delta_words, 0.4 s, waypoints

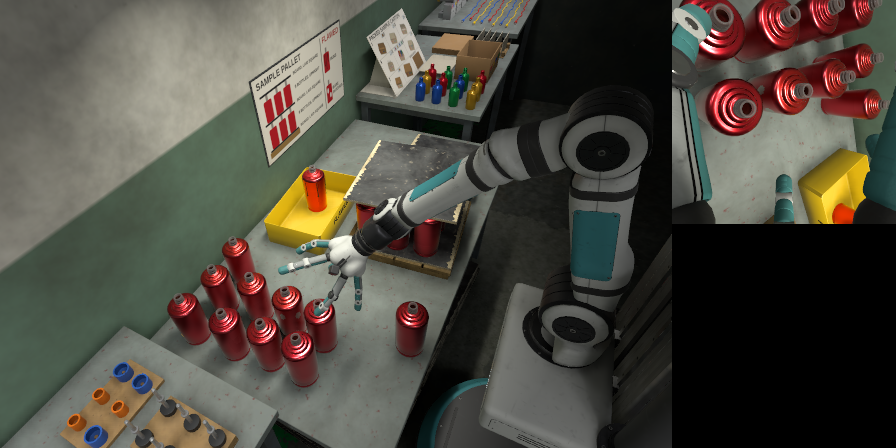R -101 765 617, -71 70 -5, -6 1 100, 158, tips 0 -87 147, 113 -37 129, 51 71 147, -51 70 147, -112 -37 129. Base. Camera 1040, -5 69 73, 100 8 0

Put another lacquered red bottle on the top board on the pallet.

R left 2 down 2 near 2 tipaway 0 close 1t500500500i500500500m499499500r501499500l500500500
